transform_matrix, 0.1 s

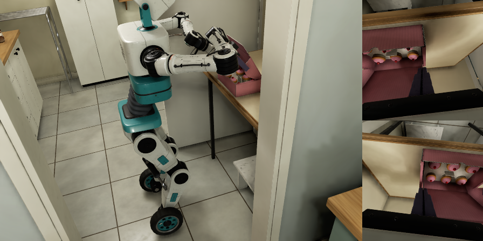R 510 -155 1020, 64 -1 -77, 4 100 2, 2. L 513 65 994, 82 2 -58, -5 100 -3, 2. Base. Camera -148 -1436 1679, 19 81 -56, 95 -28 -9
right matrix: -0.765 0.037 0.643 0.510 0.043 0.999 -0.006 -0.155 -0.643 0.023 -0.765 1.020; gripper: 0.002
left matrix: -0.575 -0.046 0.817 0.513 -0.049 0.999 0.021 0.065 -0.817 -0.027 -0.576 0.994; gripper: 0.002
base: 0.000 0.000 0.000

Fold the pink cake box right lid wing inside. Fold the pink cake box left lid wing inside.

right matrix: -0.722 0.044 0.691 0.503 0.049 0.999 -0.013 -0.155 -0.691 0.025 -0.723 1.011; gripper: 0.020
left matrix: -0.520 -0.041 0.853 0.509 -0.040 0.999 0.023 0.065 -0.853 -0.022 -0.521 0.986; gripper: 0.000
